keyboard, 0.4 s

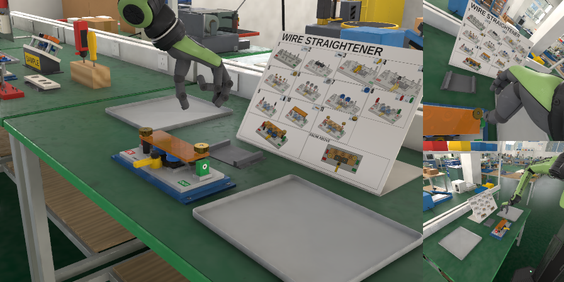R -19 250 889, 3 100 5, 95 -4 31, 50, tips 14 15 124, 24 80 125, 6 80 126, -10 40 66. Base. Camera 423, 0 35 94, 100 -1 0

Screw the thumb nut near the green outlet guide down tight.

> r2 e1
